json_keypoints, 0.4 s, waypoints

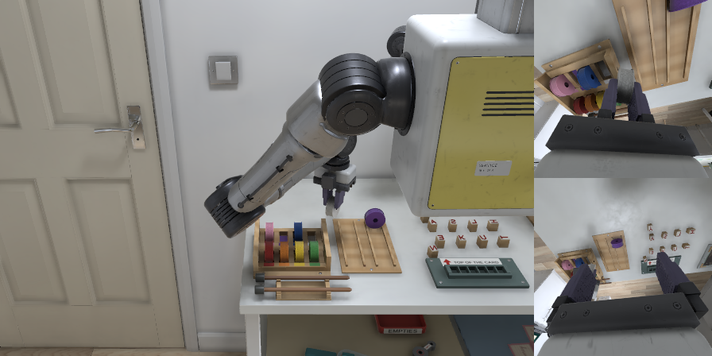R 541 32 329, 0 0 -100, 0 -100 0, 94. L 381 206 138, 0 -1 -100, -50 -87 0, 20. Base. Camera -732 363 824, 87 1 -49, 0 -100 -1
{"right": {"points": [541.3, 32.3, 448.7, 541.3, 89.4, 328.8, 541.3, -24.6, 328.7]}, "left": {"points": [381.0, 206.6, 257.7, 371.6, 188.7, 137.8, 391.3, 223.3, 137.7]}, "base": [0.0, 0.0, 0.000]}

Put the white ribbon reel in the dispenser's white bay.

{"right": {"points": [541.2, 32.5, 448.7, 541.2, 89.5, 328.7, 541.2, -24.5, 328.7]}, "left": {"points": [376.4, 252.3, 237.8, 373.2, 236.6, 117.8, 379.6, 267.8, 117.8]}, "base": [0.0, -0.1, 0.000]}
